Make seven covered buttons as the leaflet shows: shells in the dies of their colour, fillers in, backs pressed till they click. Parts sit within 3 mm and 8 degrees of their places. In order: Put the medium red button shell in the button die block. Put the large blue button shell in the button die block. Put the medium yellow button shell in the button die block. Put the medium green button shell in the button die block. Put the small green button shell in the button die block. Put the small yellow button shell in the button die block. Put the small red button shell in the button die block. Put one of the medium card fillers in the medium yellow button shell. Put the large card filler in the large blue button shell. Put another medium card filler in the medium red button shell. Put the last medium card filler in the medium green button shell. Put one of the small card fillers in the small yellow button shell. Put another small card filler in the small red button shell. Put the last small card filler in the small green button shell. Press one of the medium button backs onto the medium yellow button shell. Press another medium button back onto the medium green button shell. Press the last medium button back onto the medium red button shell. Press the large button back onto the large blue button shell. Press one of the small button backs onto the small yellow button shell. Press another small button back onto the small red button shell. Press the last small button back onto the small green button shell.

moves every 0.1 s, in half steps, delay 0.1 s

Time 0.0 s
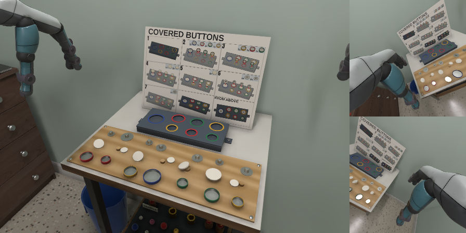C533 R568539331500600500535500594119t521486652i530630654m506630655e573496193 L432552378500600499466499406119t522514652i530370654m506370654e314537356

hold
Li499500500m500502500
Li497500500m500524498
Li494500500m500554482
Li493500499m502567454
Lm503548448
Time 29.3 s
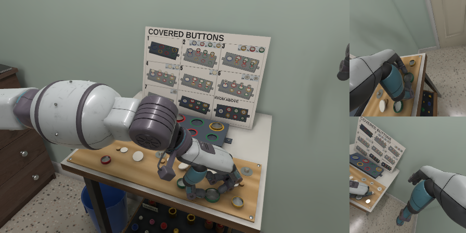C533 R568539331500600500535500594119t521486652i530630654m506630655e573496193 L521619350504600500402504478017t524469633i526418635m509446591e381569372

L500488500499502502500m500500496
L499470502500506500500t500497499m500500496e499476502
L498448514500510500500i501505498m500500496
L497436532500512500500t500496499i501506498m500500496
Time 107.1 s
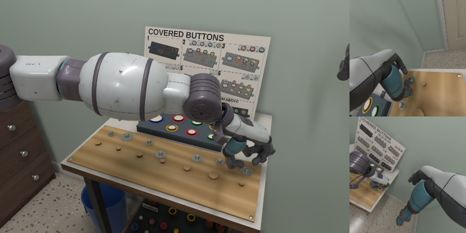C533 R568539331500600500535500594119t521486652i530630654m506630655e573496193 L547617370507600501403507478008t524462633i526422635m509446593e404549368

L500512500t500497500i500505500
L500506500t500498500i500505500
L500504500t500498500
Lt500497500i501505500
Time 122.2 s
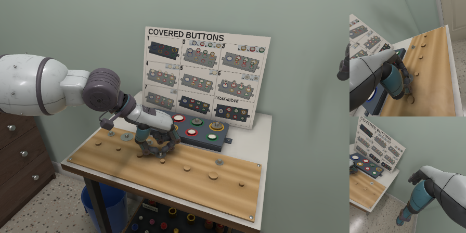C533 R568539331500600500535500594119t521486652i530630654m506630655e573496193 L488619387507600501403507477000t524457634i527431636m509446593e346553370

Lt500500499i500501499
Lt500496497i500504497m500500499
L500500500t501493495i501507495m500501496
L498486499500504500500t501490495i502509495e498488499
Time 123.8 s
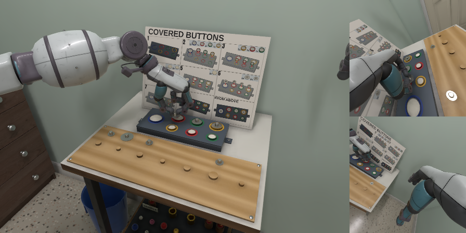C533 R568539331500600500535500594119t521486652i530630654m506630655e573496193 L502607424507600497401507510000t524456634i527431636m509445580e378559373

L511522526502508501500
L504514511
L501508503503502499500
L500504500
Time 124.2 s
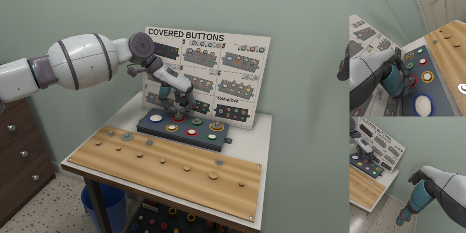C533 R568539331500600500535500594119t521486652i530630654m506630655e573496193 L503611428507600498401507514000t524456634i527431636m509444579e383561372

L500504500
hold
hold
hold
L500502500
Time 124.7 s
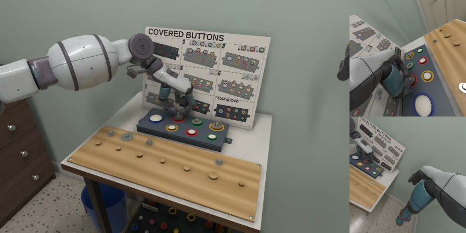C533 R568539331500600500535500594119t521486652i530630654m506630655e573496193 L503611428507600498401507514000t524456634i527431636m509444579e383562372

L502506501
L502510501
L502510501
L500508500
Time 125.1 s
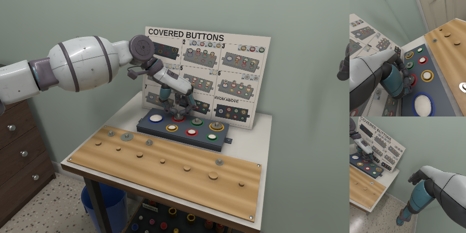C533 R568539331500600500535500594119t521486652i530630654m506630655e573496193 L503613428507600498401507514000t524456634i527431636m509444579e383562372

L500504500
hold
hold
L500510500t503485492i503514491
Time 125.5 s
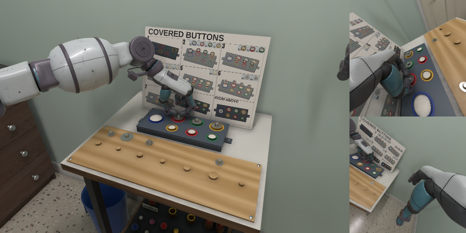C533 R568539331500600500535500594119t521486652i530630654m506630655e573496193 L503613428507600498401507514000t524456634i527431636m509444579e383563372

L500520500t503481490i504518489e500502500
L500528500
L500536500i504518489
L500542500
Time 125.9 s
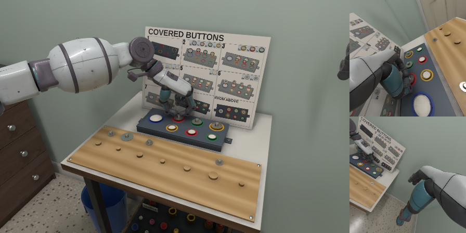C533 R568538331500600500535500594119t521486652i530630654m506630655e573496193 L504614428508600499401508514000t524457633i527431635m509444579e383563372

L500546500
hold
hold
L500542500
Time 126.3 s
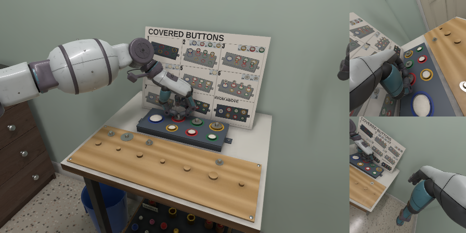C533 R568538331500600500535500594119t521486652i530630654m506630655e573496193 L503614428508600498401508514000t524457632i527431635m509444579e383563372

hold
L500538500t502486494i503514493
L500520500t501495498i501505498
L501502498t499500500i499500500
L501498498501498503500t499501500
L500496500500494500500t500501500i499499500
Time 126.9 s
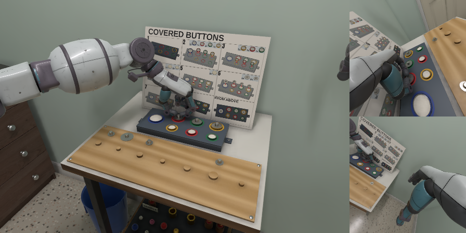C533 R568539331499600500535500594119t521486652i530630654m506630655e573496193 L504614428507600498401507514000t524457632i528431635m509444579e383563372

L496486498500492500500t500502500i499498500
L489476495500490500500t500504500i499496500
L469472487500488500500t500507500i499491500m500501506e444474504
L445478476500486500500t500505501m500500507e412474502
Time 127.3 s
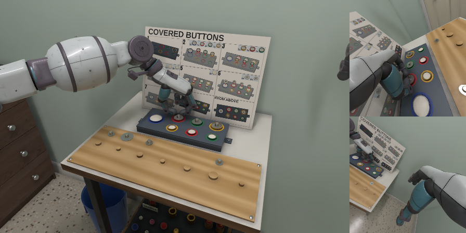C533 R568539331499600500535500594119t521486652i530630654m506630655e573496193 L502611428506600498400507507004t524460632i527427635m509444579e377560373

L420484468501486498500m500500507e387480500
L408494461501486498500t500500501m500500507e377486493
L401502456500484500500m500501506e376488486
L403500456497484501500m500501505e380486479
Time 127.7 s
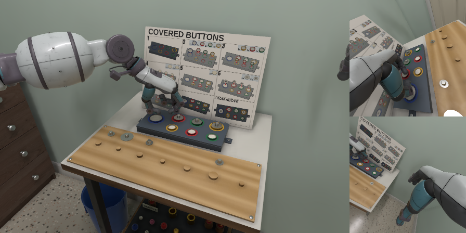C533 R568539331499600500535500594119t521486652i530630654m506630655e573496193 L486609421507600500400507497010t524464633i526421635m509445589e353556371

L403500456497484501500e387486475
L405506457497486501500e393490471
L420512464498486499500
L436524471498486499500m500500501
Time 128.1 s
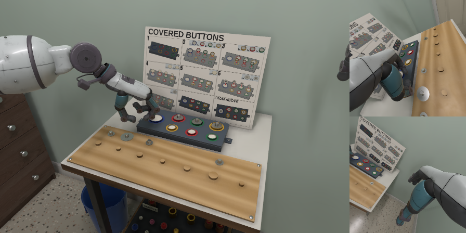C533 R568539331499600500535500594119t521486652i530630654m506630655e573497193 L467609412507600501401507486010t524463633i526421635m509446592e331554365

L464532482497488501500
L483530493499492502500
L499522497499496502500
L500512500
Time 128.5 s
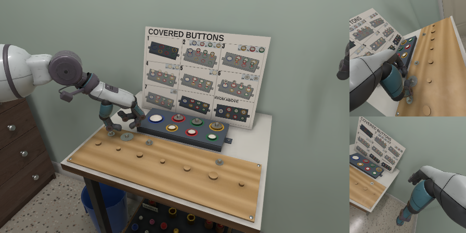C533 R568539331500600500535500594119t521486652i530630654m506630655e573497193 L460615409507600501403507478010t524463633i526421635m509446593e325555363

L500504500
hold
hold
hold
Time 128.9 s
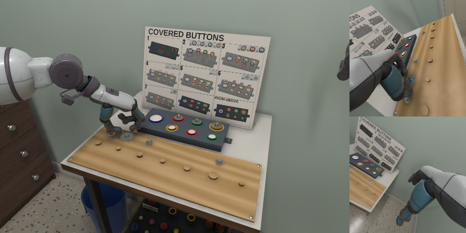C533 R568539331500600500535500594119t521486652i530630654m506630655e573496193 L460615408506600501403506478010t524463633i526421635m509446593e325555363

L502510501t500498500i500501501
L500518500t500495500i500504501
L500520500i500505500
L499512502i501506500
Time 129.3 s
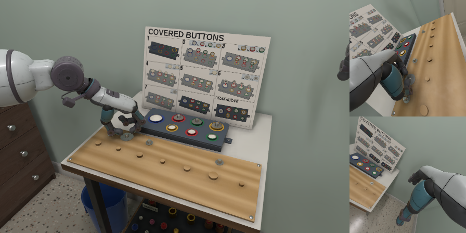C533 R568539331500600500535500594119t521486652i530630654m506630655e573496193 L460618409506600500403506478004t524460633i526424636m509446593e325557363

Lt500497500i501506500e501496498
L500504500i500505500
Lt500497500i500506500
Lt500496500i500506500
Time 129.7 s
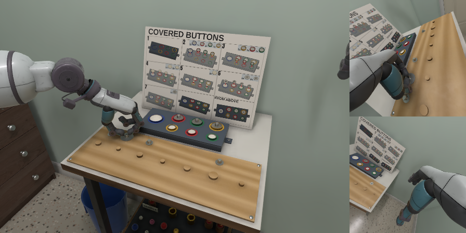C533 R568539331500600500535500594119t521486652i530630654m506630655e573495193 L460619408506600500403506478000t524457634i527430636m509446593e326556363

Lt500500499i500501500
Lt501497497i501503497m500500498
L500500500m500500497
L498488499t501495498i501504498m500500496
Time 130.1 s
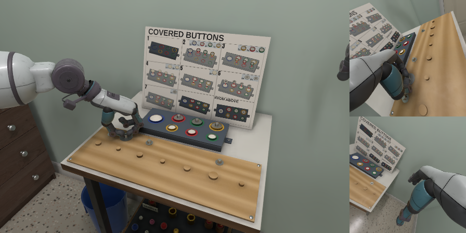C533 R568539331500600500535500594119t521486652i530630654m506630655e573495193 L460619409506600500403506478000t524457633i527431635m509446591e326556363

L500472500501502498500i501505498m500500496
L504452506501506498500t501494498m500500496
L512442514500506500500t501493498i501506498m500500497
L535448530499506502500i501506497m500500496e544482519
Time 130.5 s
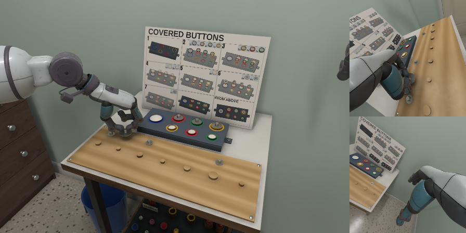C533 R568539331500600500535500594119t521486652i530630654m506630655e573495193 L461611410507600501402507481000t524457633i528431636m509446587e326554364

L560470547499506502500t501494498i501505498m500500496e575486528
L576488561500508500500i501505497m500500496e595498532
L579494564500508500500t501493497i501506497m500500496e597504526
L568510555500506500500t501492496i501507496m500499497e589514521
